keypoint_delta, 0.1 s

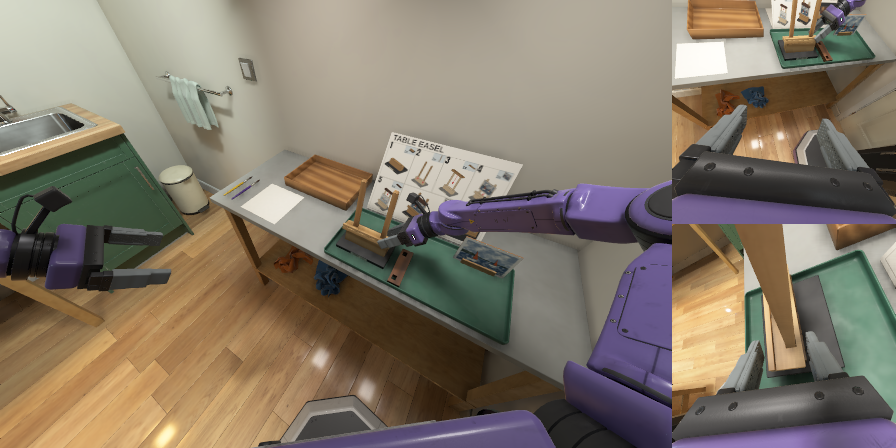R 160 546 455, -68 69 24, 51 21 83, 57. L -333 344 243, 63 65 43, 58 -1 -82, 94. Camera 631, 0 73 69, 100 0 0

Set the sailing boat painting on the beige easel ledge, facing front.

R502499499 L500500500
